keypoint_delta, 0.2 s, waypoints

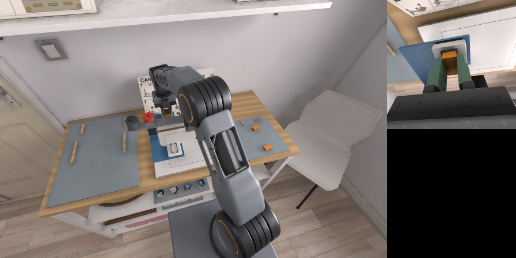R -128 538 567, 0 100 0, 97 0 24, 21. Base. Head -15 50. Camera 738, 0 77 64, 100 0 0

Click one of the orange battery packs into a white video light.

R500513501520499505479500495 B500500499 E500500
